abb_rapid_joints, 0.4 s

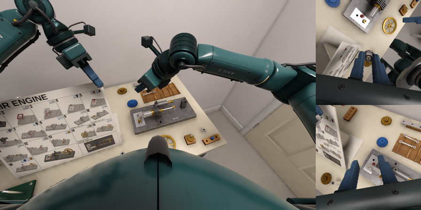R joints 79 26 -76 113 -114 67 -153, 445 58 266, 33 55 -77, 86 -50 1, 38. L joints 76 53 -58 102 -73 102 6, 428 205 296, -13 -36 -92, -69 -63 35, 16. Torso joints 456. Base. Head 0 50. Camera 106 0 559, 64 0 -77, 0 -100 0
T_ROB_R: MoveAbsJ [79.2,25.9,-75.7,113.3,-113.7,66.7,-152.6], vmax, fine, tool0;
T_ROB_R: g_MoveTo 38.0;
T_ROB_L: MoveAbsJ [76.5,52.7,-57.7,101.9,-73.4,101.7,6.4], vmax, fine, tool0;
T_ROB_L: g_MoveTo 16.3;
Set_torso [456.0];
Set_base [0.0,0.0,0.0];
Set_head [0.1,50.1];

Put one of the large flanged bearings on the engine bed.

T_ROB_L: MoveAbsJ [69.0,37.7,-59.0,82.3,-63.2,94.6,12.7], vmax, fine, tool0;
T_ROB_L: g_MoveTo 0.1;
Set_base [-0.1,0.1,0.0];
